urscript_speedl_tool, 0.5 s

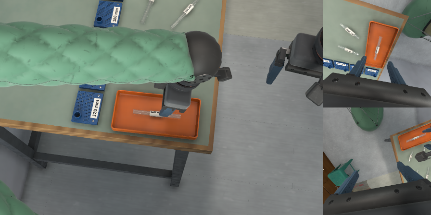R 259 613 272, 0 100 0, -97 0 26, 110. L 12 767 308, -23 97 3, -11 0 -99, 60. Camera 1744, 0 94 35, 100 0 0

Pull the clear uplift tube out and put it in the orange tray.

speedl(in_tool([-0.001, 0.001, 0.000, 0.00, 0.00, 0.00]), a=5) # right
rq_move(0) # right
speedl(in_tool([-0.001, 0.000, -0.004, 0.00, 0.00, 0.00]), a=5) # left
rq_move(116) # left
